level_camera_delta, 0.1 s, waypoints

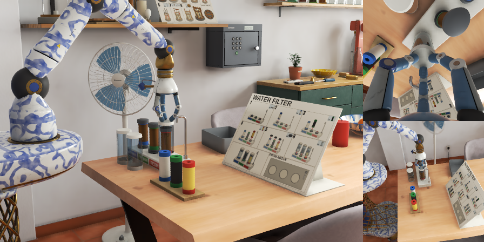R -59 327 1657, 1 100 0, 68 -1 73, 23, tips 0 -19 147, 17 10 147, -17 10 147. Base. Camera 519, 0 20 98, 100 0 0

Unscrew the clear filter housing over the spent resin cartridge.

R499510499498391502502t500498501i502498501m500500501 B500500500
